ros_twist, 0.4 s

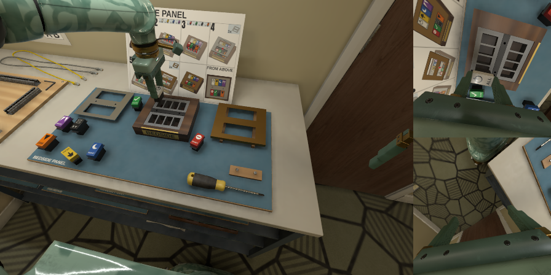R 377 -330 164, 0 1 -100, 40 92 1, 110. L 600 275 105, -1 0 -100, -100 -1 1, 44. Base. Head 12 52. Camera 157 15 473, 60 13 -79, 21 -98 0

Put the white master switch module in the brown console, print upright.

right_twist: {linear: {x: 0.000, y: 0.000, z: 0.000}, angular: {x: 0.00, y: 0.00, z: 0.00}}
right_gripper: {position: 0.110}
left_twist: {linear: {x: 0.000, y: -0.002, z: -0.057}, angular: {x: -0.02, y: 0.00, z: 0.02}}
left_gripper: {position: 0.035}
cmd_vel: {linear: {x: 0.000, y: 0.000}, angular: {z: 0.000}}
head: {pan: 0.00, tilt: 0.00}
